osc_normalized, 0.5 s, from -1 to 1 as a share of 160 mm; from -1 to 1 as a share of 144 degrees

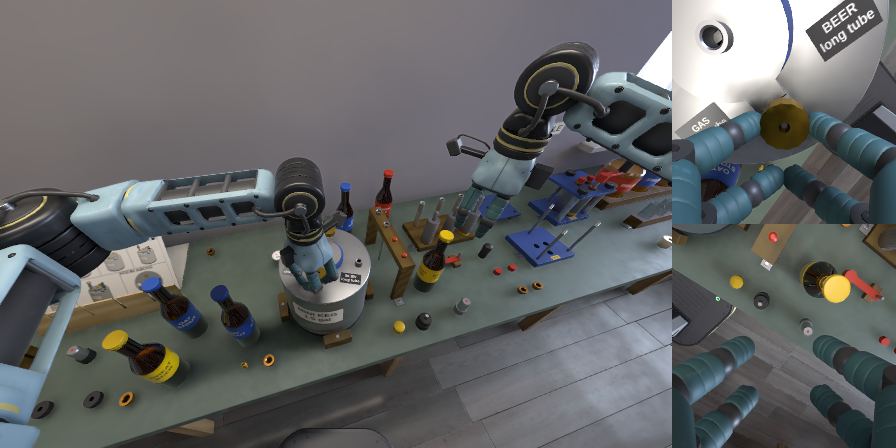R 447 -254 1071, 0 0 -100, 76 -65 0, 35, tips 18 -26 131, 19 26 131, -19 26 131, -19 -26 131. L 396 49 952, 0 0 -100, -71 -70 0, 24, tips 19 20 130, 19 -20 131, -19 -7 126, -19 7 126. Base. Head 0 45. Camera 135 -1 1369, 70 0 -71, 0 -100 0

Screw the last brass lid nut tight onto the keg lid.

[0.000, 0.000, 0.000, 0.000, 0.000, 0.000, 0.38, 0.000, 0.000, 0.000, 0.000, 0.000, 0.000, 0.000, 0.000, 0.000, 0.000, 0.000, 0.000, 0.044, 0.019, 0.004, 0.000, 0.000, -0.166, 0.84, 0.000, 0.000, 0.000, 0.000, 0.000, 0.000, 0.000, 0.000, 0.000, 0.000, 0.000, 0.000, 0.000, 0.000, 0.000, 0.000, 0.000]
